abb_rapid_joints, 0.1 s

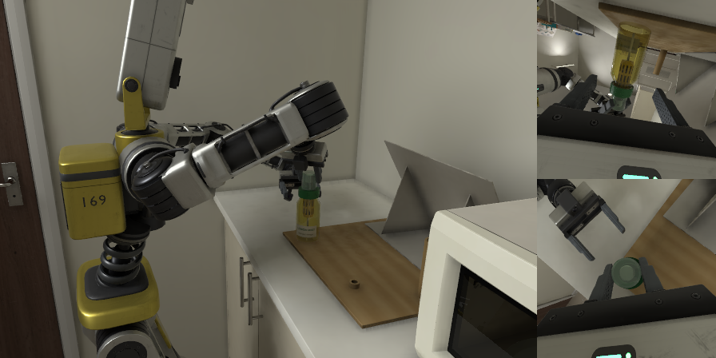R joints 121 24 -112 105 -87 48 42, 482 14 1100, 42 37 -83, 67 -74 0, 41. L joints 84 30 -115 49 7 88 -114, 510 105 1020, -31 -94 -14, 95 -31 0, 92. Torso joints 444. Base. Camera -68 -926 1428, 39 87 -30, 91 -41 1
T_ROB_R: MoveAbsJ [121.1,24.0,-112.0,105.4,-87.1,47.8,41.7], vmax, fine, tool0;
T_ROB_R: g_MoveTo 40.7;
T_ROB_L: MoveAbsJ [84.4,30.4,-115.1,49.1,7.4,88.0,-114.1], vmax, fine, tool0;
T_ROB_L: g_MoveTo 91.7;
Set_torso [443.8];
Set_base [0.0,0.0,0.0];

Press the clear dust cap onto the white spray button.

T_ROB_R: MoveAbsJ [120.9,23.9,-112.1,105.3,-87.0,47.8,41.6], vmax, fine, tool0;
T_ROB_R: g_MoveTo 30.5;
T_ROB_L: MoveAbsJ [84.3,30.3,-115.1,48.9,7.4,88.1,-114.1], vmax, fine, tool0;
